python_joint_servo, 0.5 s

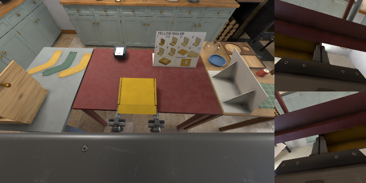R joints -18 2 -42 73 51 31 17, 373 -137 22, 100 -3 5, 3 100 0, 2. L joints -15 6 -46 73 53 29 20, 382 140 21, 100 -2 5, 2 100 -1, 3. Torso joints 876. Base. Head 0 60. Camera 116 0 755, 50 0 -87, 0 -100 0
right.servo_j([-0.307, 0.041, -0.733, 1.280, 0.887, 0.548, 0.295])
right.gripper.move(0.002)
left.servo_j([-0.263, 0.102, -0.810, 1.272, 0.918, 0.509, 0.355])
left.gripper.move(0.003)
torso.move(0.876)
base.move(0.000, 0.000, 0.000)
head.move(0.000, 1.048)

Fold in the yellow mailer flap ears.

right.servo_j([-0.302, 0.034, -0.726, 1.259, 0.887, 0.561, 0.304])
right.gripper.move(0.004)
left.servo_j([-0.259, 0.094, -0.803, 1.253, 0.919, 0.521, 0.363])
left.gripper.move(0.005)
head.move(0.002, 1.048)
